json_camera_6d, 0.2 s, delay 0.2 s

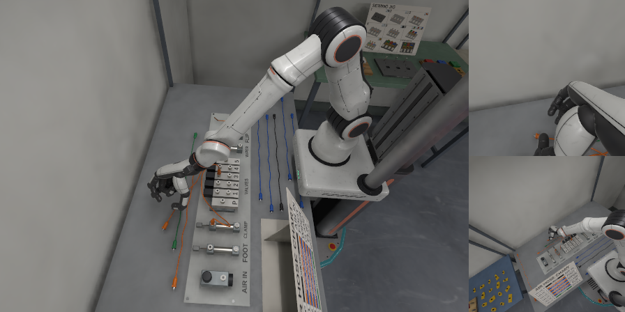R -235 172 821, -21 93 29, -89 -31 35, 26, tips 24 34 155, 23 100 156, 9 62 105, -14 57 94, -31 55 84. Base. Camera 903, 6 -59 -80
{"arm": {"position": [-0.235, 0.172, 0.821], "rotation": [-0.413, 0.185, -0.892, -0.885, -0.312, 0.345], "gripper": 0.026, "thumb": [0.024, 0.034, 0.155], "index": [0.023, 0.100, 0.156], "middle": [0.009, 0.062, 0.105], "ring": [-0.014, 0.057, 0.094], "little": [-0.031, 0.055, 0.084]}, "base": [0.000, 0.000, 0.000]}

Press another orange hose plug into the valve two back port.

{"arm": {"position": [-0.243, 0.247, 0.867], "rotation": [-0.255, 0.298, -0.920, -0.938, -0.308, 0.160], "gripper": 0.026, "thumb": [0.024, 0.033, 0.155], "index": [0.023, 0.100, 0.157], "middle": [0.009, 0.062, 0.105], "ring": [-0.014, 0.058, 0.093], "little": [-0.030, 0.055, 0.084]}, "base": [0.000, 0.000, 0.000]}
